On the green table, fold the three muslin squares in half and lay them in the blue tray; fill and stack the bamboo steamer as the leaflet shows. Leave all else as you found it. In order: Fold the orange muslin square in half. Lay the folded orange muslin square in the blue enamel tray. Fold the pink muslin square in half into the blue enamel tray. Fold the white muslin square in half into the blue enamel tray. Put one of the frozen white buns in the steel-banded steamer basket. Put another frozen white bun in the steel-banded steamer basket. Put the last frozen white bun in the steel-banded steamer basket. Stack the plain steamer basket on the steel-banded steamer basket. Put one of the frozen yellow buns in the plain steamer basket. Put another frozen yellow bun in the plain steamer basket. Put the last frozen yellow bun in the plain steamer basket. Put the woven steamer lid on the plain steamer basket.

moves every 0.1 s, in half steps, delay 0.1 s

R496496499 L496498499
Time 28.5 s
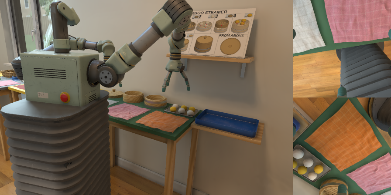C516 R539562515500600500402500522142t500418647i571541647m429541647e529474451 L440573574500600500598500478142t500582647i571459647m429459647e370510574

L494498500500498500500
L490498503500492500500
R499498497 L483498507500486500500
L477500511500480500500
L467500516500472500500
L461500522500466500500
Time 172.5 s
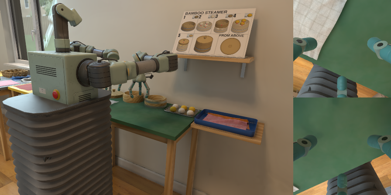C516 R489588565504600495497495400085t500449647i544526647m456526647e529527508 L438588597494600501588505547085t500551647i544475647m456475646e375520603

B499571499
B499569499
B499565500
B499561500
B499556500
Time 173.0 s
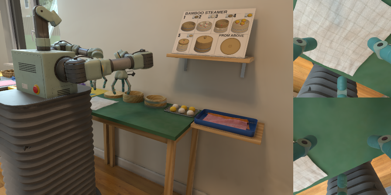C516 R458588584504600495497495400085t500449647i544526647m456526647e498527526 L407588616495600501588504546085t500551647i544475647m456475646e344520622

B499551500
B499546500
B499539500
B500533500
B500526500
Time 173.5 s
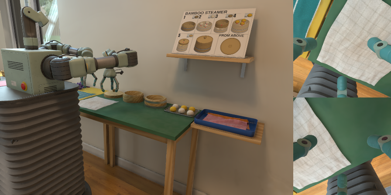C516 R437588596504600495497495400085t500449647i544526647m456526647e477527539 L387588628495600501588504546085t500551647i544475647m456475646e323520635

B500519500
B500511500
hold
hold
R501500496 L501498496
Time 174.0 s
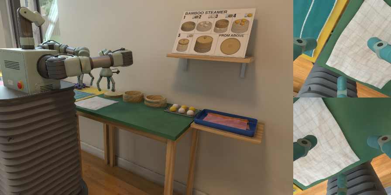C516 R432588600504600495497495400085t500449647i544526647m456526647e469527544 L381588632495600501588504546085t500551647i544475647m456475646e315520640

R499506497 L499504496
R496518499 L497512497
R496532499 L499522496
R497548497 L503532492
R498564495 L506542489
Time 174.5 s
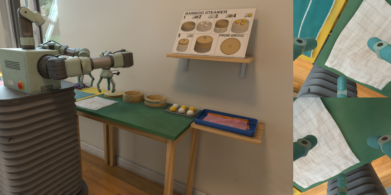C516 R432591599504600495497495400085t500449647i544526647m456526647e470528544 L381590631494600501588505546085t500551647i544475647m456475646e316521640

R498578495 L506550487503498499500
R498584495 L505556485
R496588494502498501500 L505558485
R496580494 L505556487
R498572495 L504548489
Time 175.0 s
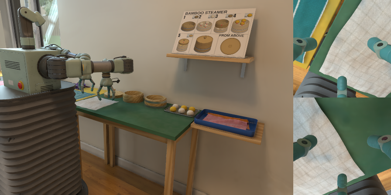C516 R432606599503600495497495400085t500449647i544526647m456526647e470538545 L383600629495600502588504547085t500551647i544475647m456475646e318527641

R499556497 L503538491
R499542497 L503526492
R498526499 L500516494
R499514497
R499508497
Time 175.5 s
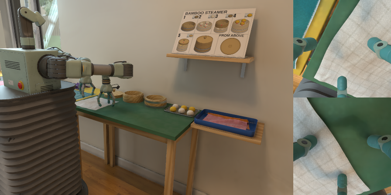C516 R432616599503600496498496400085t500449647i544526647m456526647e470545544 L384607628495600502588504547085t500551647i544475647m456475646e319532641

hold
R499502497
hold
hold
R499502497t500499500
hold
L497498501
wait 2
